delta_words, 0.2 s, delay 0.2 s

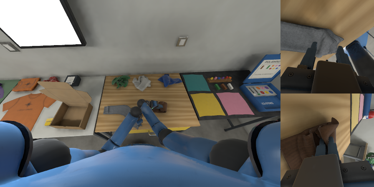R 195 804 390, 83 54 13, 54 -84 6, 9. L -27 801 242, 0 100 0, 63 0 -78, 50. Base. Head 0 56. Camera 1642, 0 83 56, 100 0 0

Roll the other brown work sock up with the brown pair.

R right 3 up 4 tipaway 0 open 13 L right 0 B500500500
